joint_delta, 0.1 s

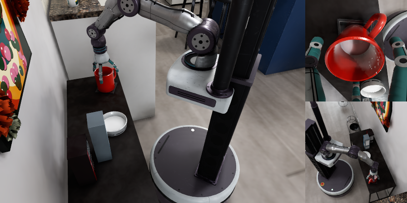R joints -8 66 70 44 -168, 520 62 100, 0 0 -100, -100 7 0, 119, tips 0 -68 124, 59 34 123, -59 34 123. Torso joints 519. Camera -130 755 728, 35 -66 -67, -88 -47 0

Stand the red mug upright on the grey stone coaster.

R500452519529500500t500498499i500500500m500500500
